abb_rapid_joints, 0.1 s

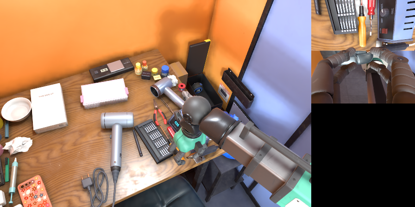R joints -20 55 55 0 -90 109, 602 206 437, 0 0 -100, 3 -100 0, 29, tips 18 -23 147, 18 22 146, -18 22 146, -18 -23 146. Torso joints 753. Camera 294 474 1236, 54 -27 -80, -43 -90 1
MoveAbsJ [-20.4,54.6,54.6,0.2,-89.9,108.9], vmax, fine, tool0;
g_MoveTo 29.2;
Set_thumb [18.4,-22.7,146.7];
Set_index [18.4,22.4,146.3];
Set_middle [-18.4,22.1,146.2];
Set_ring [-18.4,-22.5,146.3];
Set_torso [752.5];

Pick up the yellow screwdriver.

MoveAbsJ [-20.3,54.6,54.6,0.2,-89.9,108.9], vmax, fine, tool0;
g_MoveTo 29.0;
Set_index [18.4,22.8,146.4];
Set_middle [-18.4,22.2,146.2];
Set_ring [-18.4,-22.9,146.3];
